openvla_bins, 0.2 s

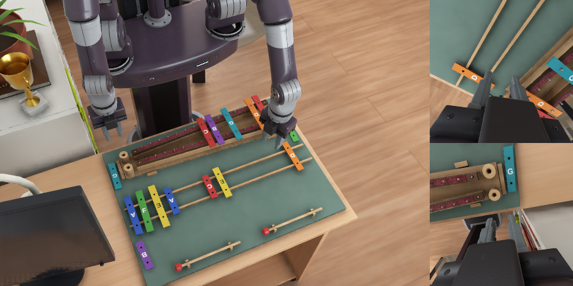R -299 -29 1307, -1 56 83, -92 32 -23, 26. L 174 -9 1336, -5 57 82, -74 -57 36, 36. Base. Camera 1189, 1 -56 -83

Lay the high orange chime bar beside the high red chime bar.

128 128 128 128 128 128 71 152 134 127 130 93 73 97 128 128 128
